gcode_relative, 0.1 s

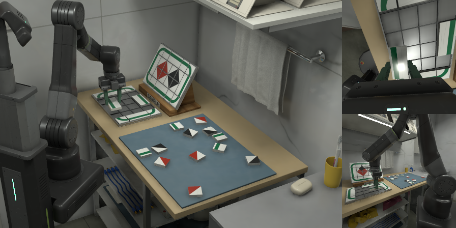R 490 17 62, -1 -1 -100, 74 -67 0, 48. Base. Camera -1330 -1089 1215, 79 36 -50, 42 -91 2

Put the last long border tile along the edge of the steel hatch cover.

G91 G1 X4.4 Y6.5 Z-5.0 A-0.1 B0.1 C1.5 S37.5
